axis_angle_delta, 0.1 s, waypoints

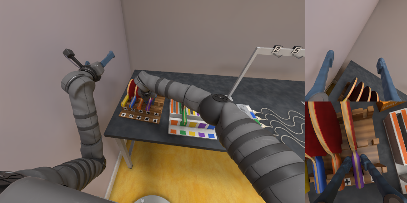R 644 165 874, 38 0 -93, 0 -100 0, 26. L 596 407 1166, 96 28 -8, 30 -89 34, 124. Camera 100 19 1430, 70 16 -70, 23 -97 0

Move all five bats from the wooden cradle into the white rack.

right position: 0.0 0.0 0.1; rotation: 0.20 0.94 0.27 0.2; gripper: 0.4
